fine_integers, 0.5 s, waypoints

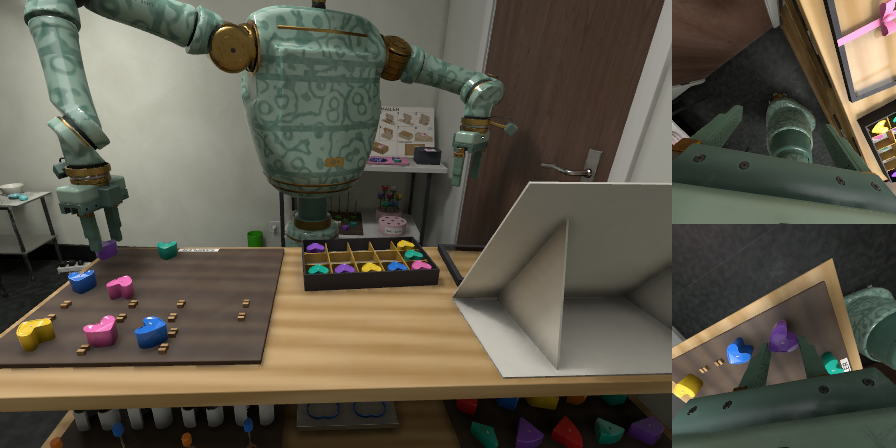R 211 -550 70, 0 0 -100, -78 63 0, 40. L 353 285 149, 0 -1 -100, 35 -94 0, 110. Base. Camera 985 -452 366, -82 45 -37, 47 88 2
21133,-55009,6975,-13487,28334,50,3954,35307,28546,14864,30856,5600,-75,11000,0,0,0

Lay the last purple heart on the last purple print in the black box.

25066,-46330,9302,-20072,24029,31,3756,35296,28549,14876,30889,5601,45,11000,23,1,4
